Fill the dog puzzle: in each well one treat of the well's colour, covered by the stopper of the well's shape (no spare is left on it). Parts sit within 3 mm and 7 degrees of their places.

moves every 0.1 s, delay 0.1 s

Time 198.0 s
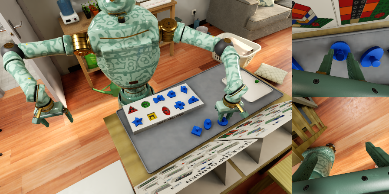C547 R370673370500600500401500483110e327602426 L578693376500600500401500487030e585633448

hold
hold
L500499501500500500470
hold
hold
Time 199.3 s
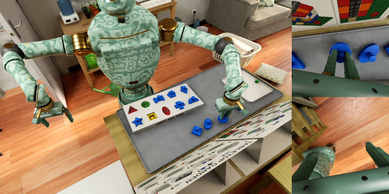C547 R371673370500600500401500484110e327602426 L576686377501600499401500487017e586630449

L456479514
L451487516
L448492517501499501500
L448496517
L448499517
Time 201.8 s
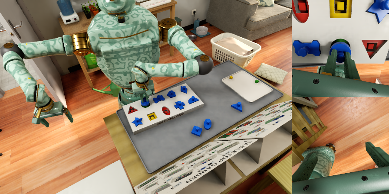C547 R370673370500600500401500484110e327602426 L477684408500600500401500484017e549629410

L501505498
L500506500
L500506501
L500505500
L500504500
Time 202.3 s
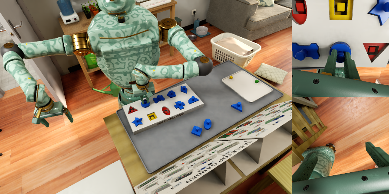C547 R370673370500600500401500484110e327602426 L477687407500600500401500483017e550631410

L500504501
hold
hold
L500501500500500500513
hold
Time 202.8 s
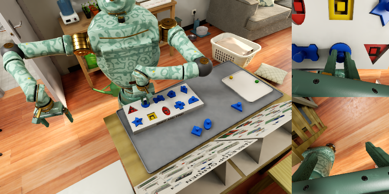C547 R370673370500600500401500484110e327602426 L477688407500600500401500483017e549632411

hold
hold
L500497501
L500490501
L501481500e501488498
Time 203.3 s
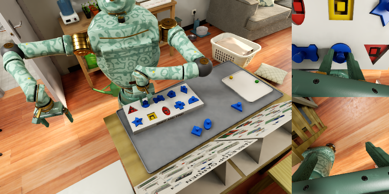C547 R370673370500600500401500483110e327602426 L477688407500600500402500483030e549632411

L505471497e505480499
L511465493e510473502
L522468485e520476509
L531477479500501500500e526486515
L538487475e528496518
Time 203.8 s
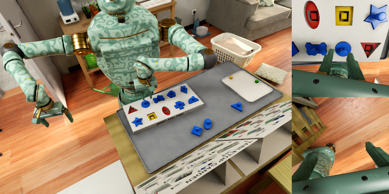C547 R370673370500600500401500483110e327602426 L482673404500600499401500483030e555621412

L540495474e526502519
L540499473500501499500e523505519
L541499473e519505518
L541500473
L541501473
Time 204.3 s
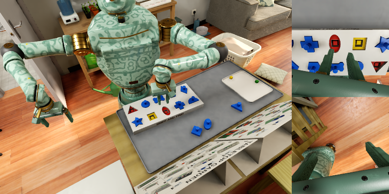C547 R370673370500600500401500484110e327602426 L504669389500600500401500485030e568622422

L541502473499501499500
L540503473
L539505473499501500500
L539510474
L536517476
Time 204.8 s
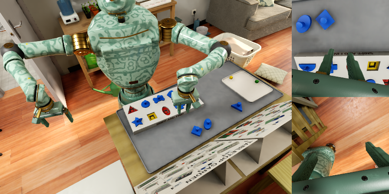C547 R370673370500600500401500484110e327602426 L527671374500600500401500486030e574625429

L531523479499501499500
L521526485
L511526492e496519500
L504519496
L501512499
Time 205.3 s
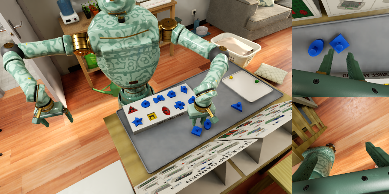C547 R370673370500600500401500484110e327602426 L542684364500600500401500487030e573634429

L499505500
hold
hold
L500505501500501500500
L501511501501501500500
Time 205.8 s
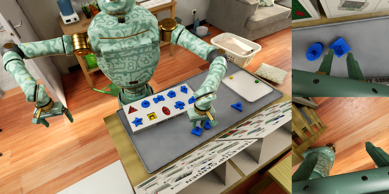C547 R370673370500600500401500483110e327602426 L542687363500600499401500487030e573636430

L501516501
L500517501
L500512501
hold
hold
